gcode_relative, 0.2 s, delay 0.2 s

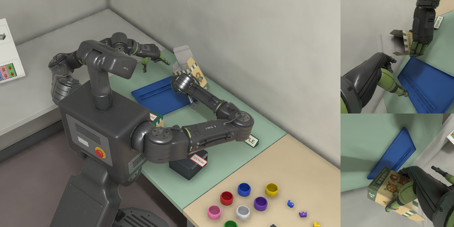R 532 11 168, 94 7 -35, -27 77 -58, 96, tips 15 -13 123, 21 106 124, 4 101 126, -13 100 122, -28 105 102. L 499 169 208, 31 -6 -95, -68 69 -26, 67, tips 15 10 123, 15 -102 125, 6 -43 74, -10 -40 66, -21 -39 59. Base. Camera -682 -845 1396, 57 45 -69, 61 -79 -2

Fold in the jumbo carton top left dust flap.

T1 G91 G1 X0.0 Y0.0 Z0.0 A0.0 B0.0 C0.0 S84.4
T2 G91 G1 X2.5 Y-18.4 Z5.5 A0.0 B0.0 C0.0 S67.1
